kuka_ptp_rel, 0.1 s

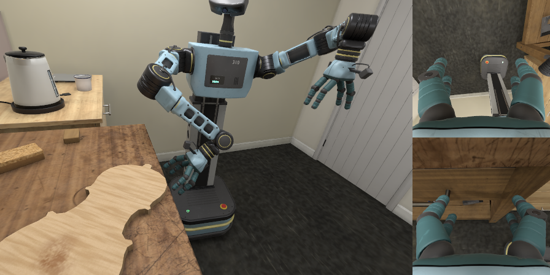R joints 85 25 -120 92 -120 105 66, 469 -274 802, 12 -78 -62, -99 -15 -1, 105, tips 20 -61 131, 19 60 131, -19 56 131, -19 -57 131. L joints 131 34 -119 77 -57 95 -54, 522 211 1111, 0 0 -100, 0 -100 0, 112, tips 19 66 131, 19 -66 131, -19 -66 131, -19 66 131. Torso joints 656. Camera 1037 -362 1279, -84 28 -47, 26 96 11

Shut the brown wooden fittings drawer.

R: PTP_REL {A1 0.79, A2 -1.19, A3 -0.27, A4 0.19, A5 1.49, A6 0.35, A7 0.85}
R: GRIP(98.7)
L: PTP_REL {A1 -0.01, A2 -0.10, A3 0.02, A4 -0.10, A5 0.02, A6 0.04, A7 -0.01}
